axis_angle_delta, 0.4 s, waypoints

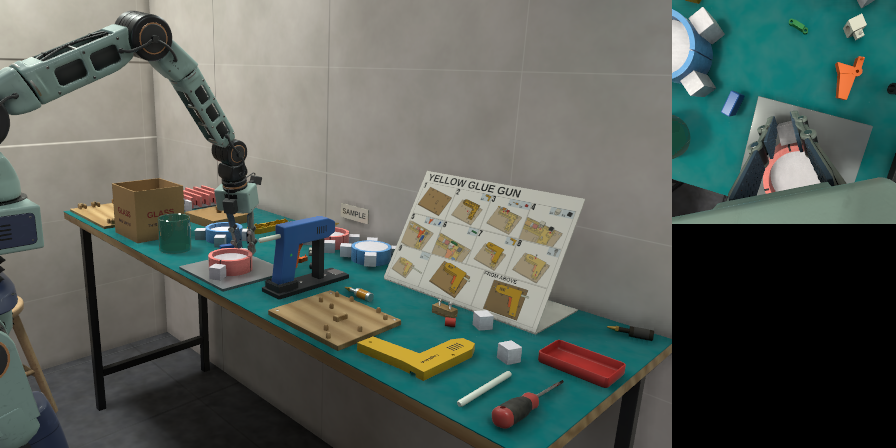R 653 83 43, 23 13 -96, 50 -87 0, 26. Base. Camera -201 -1199 520, 66 71 -26, 74 -68 2

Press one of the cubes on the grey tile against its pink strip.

position: 0.4 -1.7 0.1; rotation: -0.02 -0.02 -1.00 8.1; gripper: 2.5
base: 0.0 0.0 0.0
